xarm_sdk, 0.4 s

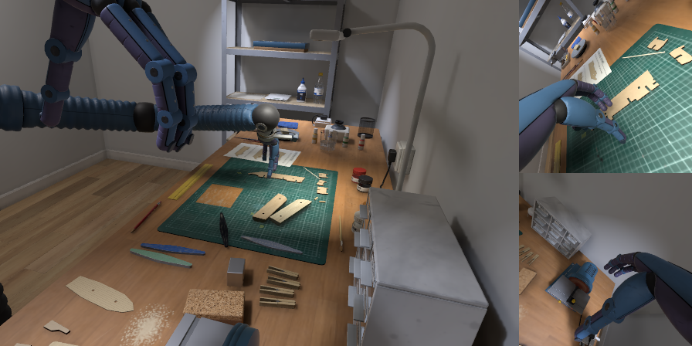R 854 -118 417, 0 0 -100, 100 0 0, 116, tips 15 -27 139, 23 111 142, 6 111 142, -11 111 137. L 829 689 43, 0 -3 -100, 9 -100 3, 57, tips 15 -5 144, 24 -77 142, 6 -77 142, -8 -31 70. Camera 1058 -362 499, -23 89 -40, 96 27 4
right.set_servo_cartesian([853.6, -118.1, 416.9, -179.8, 0.1, 90.0])
right.set_gripper_position(850)
right.move_thumb(15.0, -27.0, 138.7)
right.move_index(23.1, 110.7, 142.2)
right.move_middle(6.1, 110.9, 142.1)
right.move_ring(-10.6, 111.5, 137.5)
left.set_servo_cartesian([829.4, 689.2, 42.7, 178.2, 0.3, 5.0])
left.set_gripper_position(414)
left.move_thumb(14.9, -5.4, 143.8)
left.move_index(23.8, -76.9, 142.2)
left.move_middle(6.2, -77.0, 141.9)
left.move_ring(-8.2, -31.4, 70.0)

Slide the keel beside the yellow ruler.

right.set_servo_cartesian([853.6, -118.2, 416.9, -179.9, 0.1, 90.0])
left.set_servo_cartesian([830.2, 734.5, 39.5, 178.2, -0.3, 1.8])
left.set_gripper_position(410)
left.move_thumb(14.8, -5.7, 143.8)
left.move_index(23.6, -76.5, 141.9)
left.move_middle(6.1, -77.5, 141.6)
left.move_ring(-8.2, -31.4, 70.1)
